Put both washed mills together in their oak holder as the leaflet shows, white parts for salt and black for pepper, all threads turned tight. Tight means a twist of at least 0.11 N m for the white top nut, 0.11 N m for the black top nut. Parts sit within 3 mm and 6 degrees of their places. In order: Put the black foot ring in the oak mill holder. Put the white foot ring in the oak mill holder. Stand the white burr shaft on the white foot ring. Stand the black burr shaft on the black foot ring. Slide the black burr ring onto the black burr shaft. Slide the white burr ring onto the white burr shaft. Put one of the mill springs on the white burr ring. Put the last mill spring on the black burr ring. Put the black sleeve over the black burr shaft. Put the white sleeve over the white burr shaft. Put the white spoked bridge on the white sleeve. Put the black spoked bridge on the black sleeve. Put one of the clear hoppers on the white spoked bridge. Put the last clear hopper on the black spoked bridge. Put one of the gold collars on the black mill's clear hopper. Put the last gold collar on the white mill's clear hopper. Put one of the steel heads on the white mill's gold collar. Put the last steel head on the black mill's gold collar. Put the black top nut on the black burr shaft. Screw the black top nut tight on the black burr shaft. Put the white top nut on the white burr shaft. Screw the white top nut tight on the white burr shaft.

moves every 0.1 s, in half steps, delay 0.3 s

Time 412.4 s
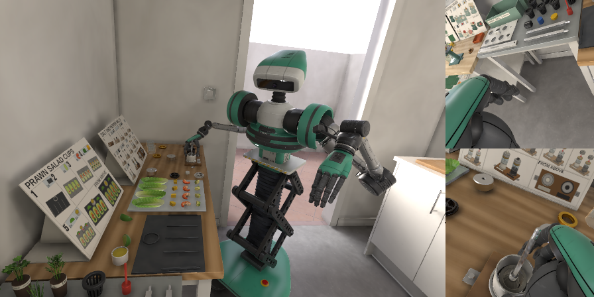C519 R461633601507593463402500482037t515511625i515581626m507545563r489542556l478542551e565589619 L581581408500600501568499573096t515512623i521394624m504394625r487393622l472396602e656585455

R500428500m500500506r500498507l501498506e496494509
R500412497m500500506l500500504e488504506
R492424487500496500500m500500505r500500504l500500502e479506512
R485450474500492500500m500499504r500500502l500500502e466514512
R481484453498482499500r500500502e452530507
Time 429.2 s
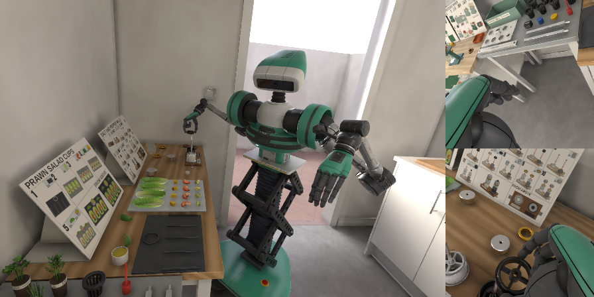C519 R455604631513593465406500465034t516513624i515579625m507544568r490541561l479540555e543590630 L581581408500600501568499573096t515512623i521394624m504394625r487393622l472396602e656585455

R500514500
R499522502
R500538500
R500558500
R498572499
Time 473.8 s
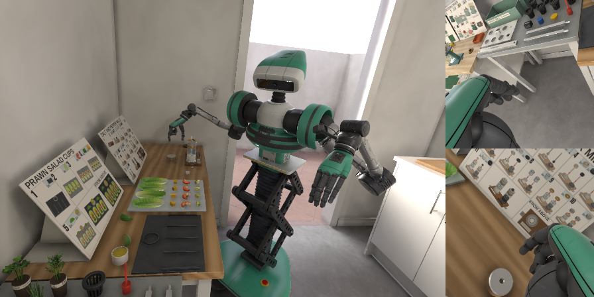C519 R434613606505599490410500457046t515505624i515588626m506544574r490540565l478539559e530595628 L581581408500600501568499573096t515512623i521394624m504394625r487393622l472396602e656585455

R497560500502512501500
R500534500
hold
hold
hold
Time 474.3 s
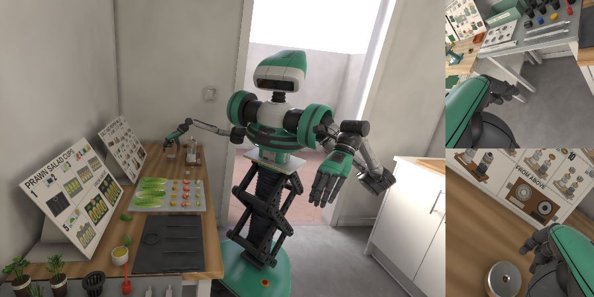C519 R428635607502599490402500482046t515505624i515588626m506544574r490540566l479539559e533602622 L581581408500600501568499573096t515512623i521394624m504394625r487393622l472396602e656585455

R500512497
R502524494
R501530496
R501528498
R500518500
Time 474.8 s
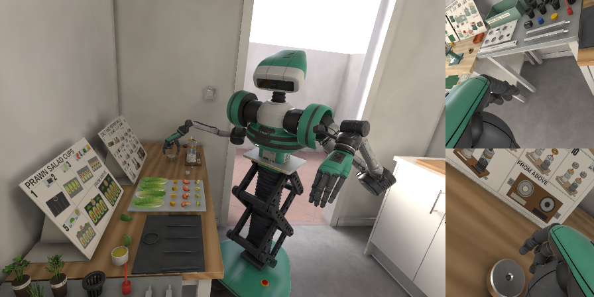C519 R428637607502599490402500482046t515505624i515588626m506544574r490540566l479539559e533602621 L581581408500600501568499573096t515512623i521394624m504394625r487393622l472396602e656585455

hold
hold
hold
Rt500505500i500495500
Rt500511500i500490500
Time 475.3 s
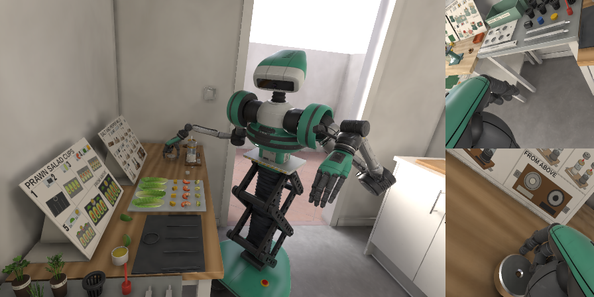C519 R428642606502599490402500482046t515505624i515588626m506544574r490540566l479539559e534603620 L581581408500600501568499573096t515512623i521394624m504394625r487393622l472396602e656585455

Rt500503500i500498500
Rt500507500i500494500m500500498r500500498l500500498
Rt500498500i500497500m500499500r500500501l500499500
Rt500501500i500497500r500500501l500500501
Rt500505499i500495499m500500499r500500499l500500499
Rt501509499i501492499m500500497r500500497l501500497
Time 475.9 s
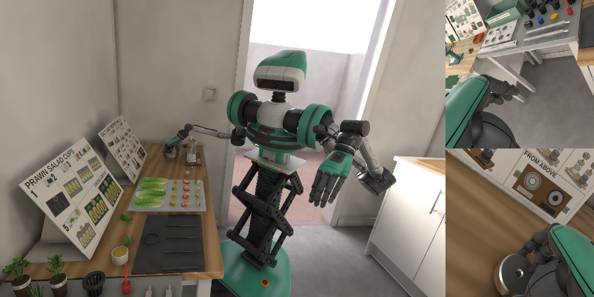C519 R428642606502599490402500482035t515513625i515580626m506544573r491540565l479539558e534603620 L581581408500600501568499573096t515512623i521394624m504394625r487393622l472396602e656585455

R500488500l501500497
R502466501t501511499i501489499m500500497r500500497l501500497
R505440506m500500497r499500497
R512420514m500500497l500500498
R522408524m500500497r500500497l500500498
R530406533
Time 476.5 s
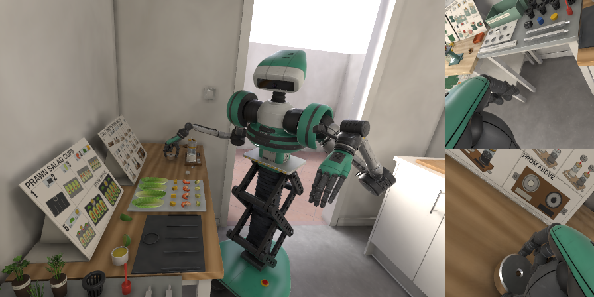C519 R428637606502599490402500482032t515514624i516578625m506543570r491540562l480539556e534602621 L581581408500600501568499573096t515512623i521394624m504394625r487393622l472396602e656585455

R539410542m500500497r500501497l500501498
R544414548
R549422552m500500497
R552428557m500501498r500501499l500501499
R554440561
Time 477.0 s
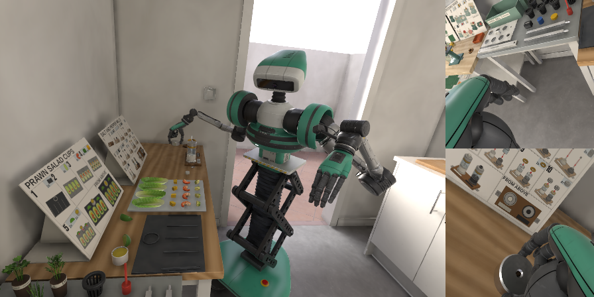C519 R436614615501599490402500482033t515514624i515578625m506543566r490540558l479540553e537596627 L581581408500600501568499573096t515512623i521394624m504394625r487393622l472396602e656585455

R556456562
R547480551t500511499m500501499r499501499l500501499
R532506534
R515518516
R505512506
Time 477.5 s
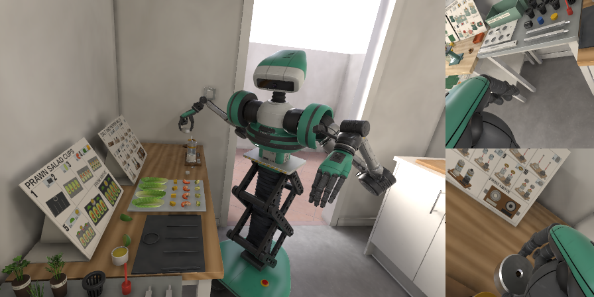C519 R450598630501599490402499482033t515514624i515578625m506544563r490541557l478541552e544592628 L581581408500600501568499573096t515512623i521394624m504394625r487393622l472396602e656585455

hold
hold
hold
R510500487
R520502477
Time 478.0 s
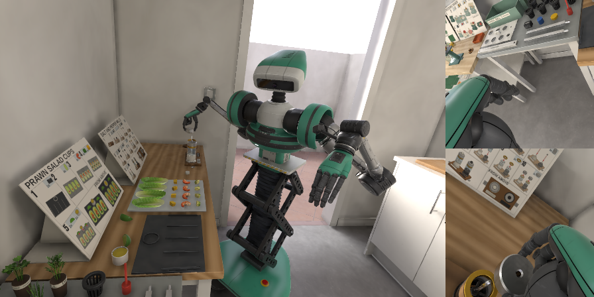C519 R453601633502599490402500482033t515514624i515578625m506545563r490542556l478542551e546593627 L581581408500600501568499573096t515512623i521394624m504394625r487393622l472396602e656585455

R522504474
R518506479
R511508488
R505514496
R500524500
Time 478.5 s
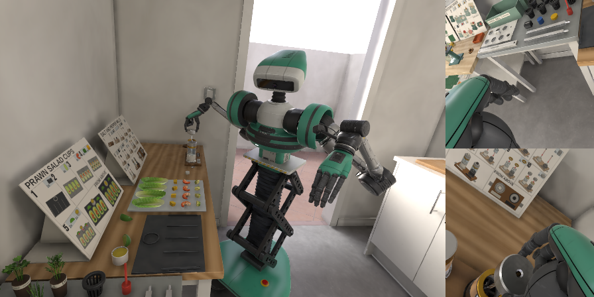C519 R456601629502599490402500482033t515514624i515578625m506545563r490542556l478542551e550594625 L581581408500600501568499573096t515512623i521394624m504394625r487393622l472396602e656585455

R500530500
R500528500
R500522500
R500520500
R500518500
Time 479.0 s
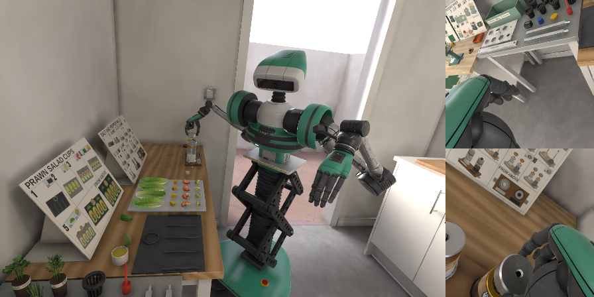C519 R457607628502599490402500482033t515514624i515578625m506545563r490542556l478542551e552596622 L581581408500600501568499573096t515512623i521394624m504394625r487393622l472396602e656585455

R500516500
R500516500
hold
hold
hold
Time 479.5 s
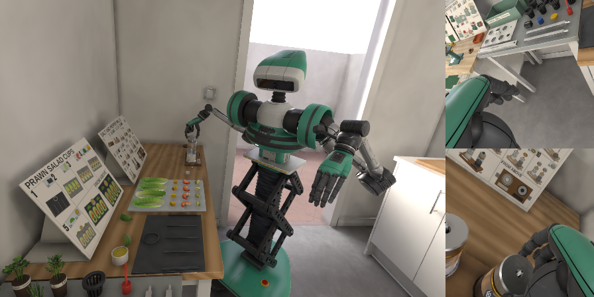C519 R457613628502599490402500482033t515514624i515578625m506545563r490542556l478542551e554598619 L581581408500600501568499573096t515512623i521394624m504394625r487393622l472396602e656585455

Rt501508499i500492499r500501500
Rt500503500i500497500
Rt500499500i500501500r500499500
R502498501t500499500i500501500r500499500
R502496501t500498500i500502500
R500492500t500498500i500502500
R499482502t500495500i500505500m500499502r500500501l500499501
R498474506t500497500m500499505r500498503
R495478526m500500506r500499506l501498505
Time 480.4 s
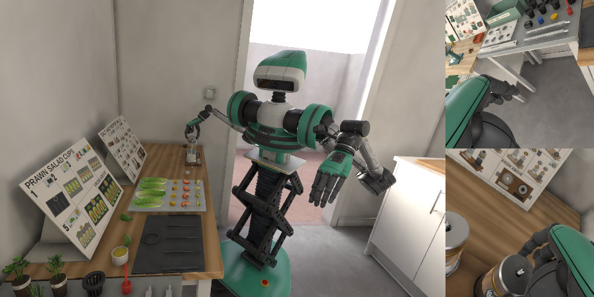C519 R458613628502599490402500482037t514512624i515581625m506545563r490542556l478542551e554597619 L581581408500600501568499573096t515512623i521394624m504394625r487393622l472396602e656585455

R493490550503498500500m500500506l501499504
R487516570504496501500m500500506r500500503l501498504
R487544580506494502500m500499505r500500502l501499503
R488568576509494502500r500500502
R491584566510494503500r500500502
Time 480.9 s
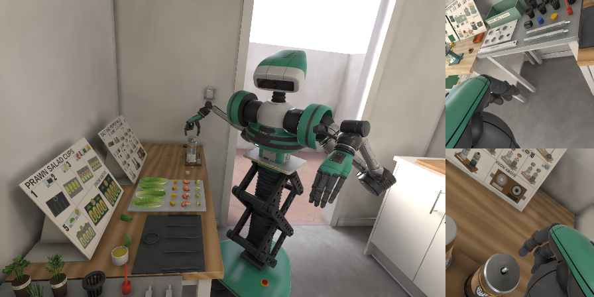C519 R457609633502600491402500481042t514508624i515585625m506544569r490540561l478540555e551595623 L581581408500600501568499573096t515512623i521394624m504394625r487393622l472396602e656585455

R491592551510494503500m500500501r500500502l500500502
R495592539509494502500r500500502
R496576525506496502500
R499556512
R500530503
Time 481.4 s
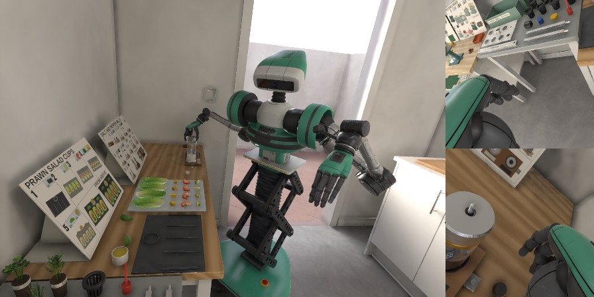C519 R453629653501600498403500475041t514508624i515585625m506543574r490540565l479539559e547597623 L581581408500600501568499573096t515512623i521394624m504394625r487393622l472396602e656585455

R500510500
hold
R500500500
Rt501503500i500497500
R501508496t501508500i500492500
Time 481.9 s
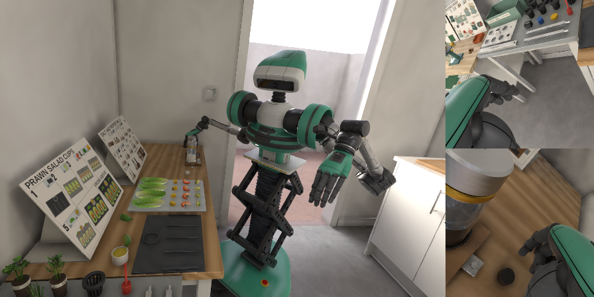C519 R453639656500600500403500474041t514508624i515585625m506543574r490540566l479539559e546599621 L581581408500600501568499573096t515512623i521394624m504394625r487393622l472396602e656585455

R500516493t501502500i500498500
R499520494t500506500i500495500m500500498r500500499l500501499
R500520497t500502500i500496500m501500500r500500501l500501500
R501514498t500503500i500495500m500500501r500500501
Rt500503500i500496500m500500501r500500501
Rt499500500i500499500
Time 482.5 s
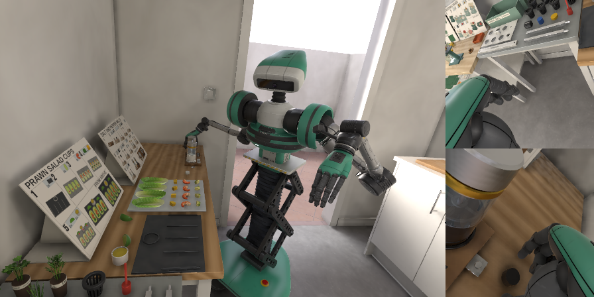C519 R453643655500600500403500474033t515514624i515579626m506544573r490540566l479539559e546600620 L581581408500600501568499573096t515512623i521394624m504394625r487393622l472396602e656585455

Rt500505499i500495499m500500499r500500499
Rt500501500i500499500m500500499
Rt500502500i500497500
Ri500499500m500500501
Rt500504500i500495500m500500501
Rt500504500
Rt500504500i500496500
Rt500504500i500495500
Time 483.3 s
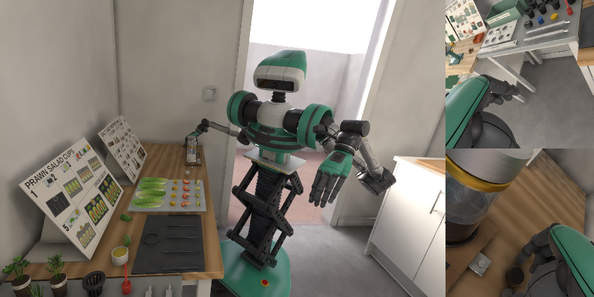C519 R453644655500600500403500474023t515519624i515571625m506543574r490540566l478539559e546600620 L581581408500600501568499573096t515512623i521394624m504394625r487393622l472396602e656585455

Rt500504500
Rt500504500i500495500
Rt500504500i500495500
Rt500504500i500495500
Rt500501500i500498500
